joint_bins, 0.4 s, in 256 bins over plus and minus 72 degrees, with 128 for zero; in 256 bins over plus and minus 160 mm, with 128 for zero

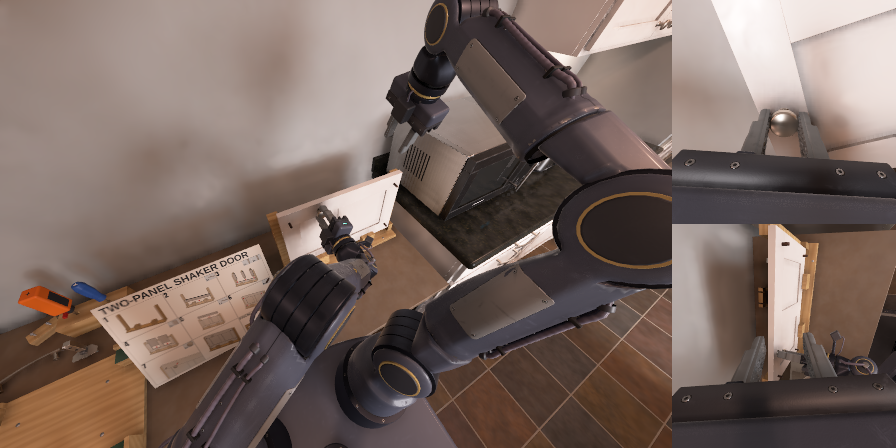R joints -25 -7 -26 75 -24 88 -106, 398 -394 1338, 36 -5 -93, -93 -13 -35, 42. L joints -74 75 -16 85 -105 69 -147, 487 -233 1091, 100 -1 1, 1 37 -93, 30. Torso joints 586. Base. Head -29 49. Camera 40 -40 1597, 58 -31 -75, -48 -88 0

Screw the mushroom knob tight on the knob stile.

128 128 128 128 128 128 128 97 134 126 136 129 122 133 207 105 128 128 128 128 128 128
